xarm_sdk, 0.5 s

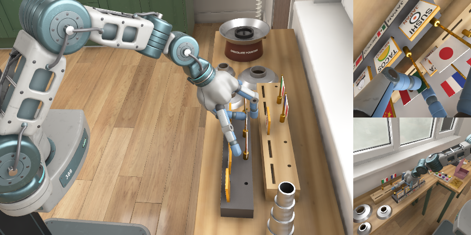R 593 176 118, 53 7 -84, 85 -4 53, 7, tips 0 8 146, 124 0 137, 0 33 157, -126 0 136. Camera 588 -527 729, -18 74 -65, 98 14 -10
arm.set_servo_cartesian([593.3, 176.4, 118.5, 147.9, -4.6, 89.9])
arm.set_gripper_position(36)
arm.move_thumb(0.0, 7.6, 146.2)
arm.move_index(124.4, 0.0, 137.1)
arm.move_middle(0.0, 33.3, 156.8)
arm.move_ring(-126.0, 0.0, 135.8)

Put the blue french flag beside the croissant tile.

arm.set_servo_cartesian([590.8, 176.8, 131.9, 147.9, -4.6, 89.9])
arm.set_gripper_position(64)
arm.move_index(126.1, 0.0, 135.3)
arm.move_middle(0.0, 38.7, 157.3)
arm.move_ring(-125.6, 0.0, 135.7)
